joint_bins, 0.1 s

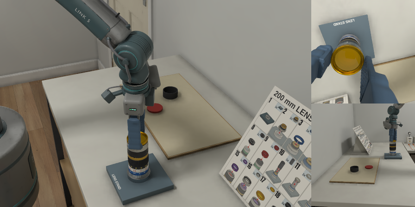R joints 36 23 109 10 50 -14, 450 -266 160, 6 12 -99, 48 87 13, 54. Torso joints 163. Base. Camera 172 -1038 757, 33 78 -53, 92 -40 0

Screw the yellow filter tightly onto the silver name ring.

128 128 128 127 123 171 119 128 128 128 128
